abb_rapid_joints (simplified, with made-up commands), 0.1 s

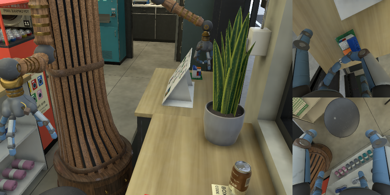R joints 21 -4 16 109 5 -100 99, 444 -499 900, 12 0 -99, -70 -71 -8, 195, tips 0 -110 179, 109 0 179, 0 109 179, -109 0 179. L joints 107 64 -108 67 70 -64 28, 300 858 877, 0 1 -100, -52 -86 -1, 9, tips 0 14 162, 121 0 175, 0 -14 162, -121 0 174. Torso joints 584. Base. Camera 1375 -673 1487, -67 59 -45, 66 75 0
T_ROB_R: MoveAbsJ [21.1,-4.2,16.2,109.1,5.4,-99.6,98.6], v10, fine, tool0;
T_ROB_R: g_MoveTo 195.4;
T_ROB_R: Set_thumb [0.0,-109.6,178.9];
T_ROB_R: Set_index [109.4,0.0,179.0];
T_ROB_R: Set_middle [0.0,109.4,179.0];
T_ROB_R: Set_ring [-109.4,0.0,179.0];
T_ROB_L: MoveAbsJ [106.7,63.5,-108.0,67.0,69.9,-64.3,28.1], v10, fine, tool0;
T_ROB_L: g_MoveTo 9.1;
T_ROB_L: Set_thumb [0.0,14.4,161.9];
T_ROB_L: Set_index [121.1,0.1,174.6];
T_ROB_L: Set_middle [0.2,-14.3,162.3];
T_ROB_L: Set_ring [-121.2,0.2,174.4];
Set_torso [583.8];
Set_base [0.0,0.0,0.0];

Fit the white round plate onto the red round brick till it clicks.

T_ROB_R: MoveAbsJ [21.1,-4.1,16.2,109.0,5.3,-99.6,98.6], v10, fine, tool0;
T_ROB_L: MoveAbsJ [106.6,63.4,-108.9,59.9,73.6,-61.3,19.9], v400, fine, tool0;
T_ROB_L: g_MoveTo 0.0;
T_ROB_L: Set_thumb [0.0,12.5,160.5];
T_ROB_L: Set_index [120.7,0.1,174.8];
T_ROB_L: Set_middle [0.2,-11.0,160.0];
T_ROB_L: Set_ring [-121.3,0.2,174.3];
Set_base [-0.1,0.2,0.0];
